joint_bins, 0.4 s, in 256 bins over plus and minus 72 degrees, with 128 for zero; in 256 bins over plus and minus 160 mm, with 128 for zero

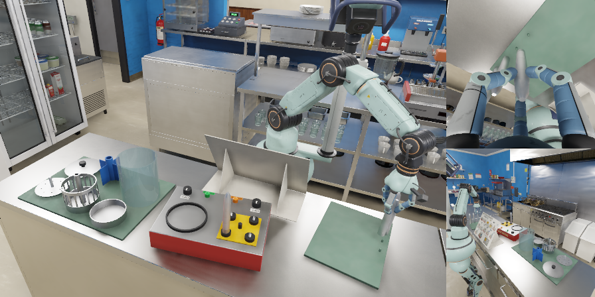R joints -55 34 82 -4 62 143, 328 464 168, 0 0 -100, 7 -100 0, 17, tips 0 -14 146, 15 8 146, -16 9 146. Torso joints 318. Base. Camera 1302 254 852, -80 -33 -50, -40 91 3

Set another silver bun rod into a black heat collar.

141 115 143 129 125 46 5 128 128 128 128 128 128 128 128 128 128 128 128 128
